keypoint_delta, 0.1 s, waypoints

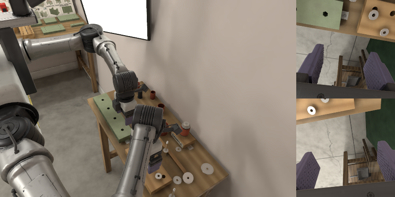R 24 593 378, 0 100 0, 53 0 -85, 94. L -56 645 596, -1 100 0, 53 0 -85, 66. Base. Camera 842, 4 67 74, 100 -6 0

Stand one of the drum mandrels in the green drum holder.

L536558518483499532521500471 B500500500
